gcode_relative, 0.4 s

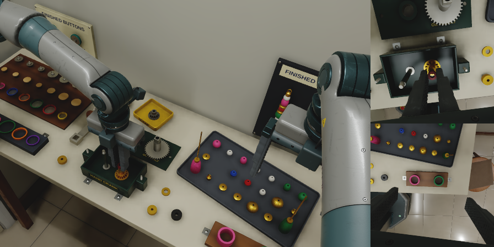R 524 -474 292, 0 0 -100, 0 -100 0, 128. L 489 -81 66, 0 0 -100, 12 -99 0, 16. Camera 136 -456 822, 57 31 -76, 55 -83 7

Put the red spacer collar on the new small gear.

T1 G91 G1 X-0.4 Y-0.3 Z0.1
T2 G91 G1 X-0.5 Y0.6 Z-6.8 A0.0 B0.0 C0.0 S0.0
